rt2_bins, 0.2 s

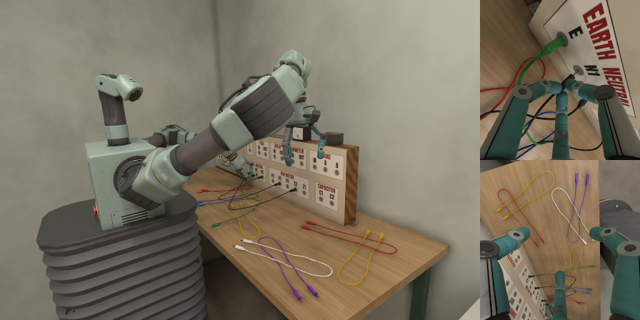R 448 -337 1151, 5 -5 -100, -74 67 -7, 95, tips 0 -56 146, 48 28 147, -47 28 147. L 672 287 900, 61 0 -79, 79 0 61, 6, tips 0 17 147, 9 -1 142, -7 -1 142. Base. Camera -70 -883 1330, 49 84 -24, 85 -52 -6

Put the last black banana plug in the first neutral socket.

0 128 128 128 128 128 128 84 128 128 128 128 128 128 128 128 128 133 128 129 128 128 128 255 128 128 128 128 128 128 128 128 128 128 128 128
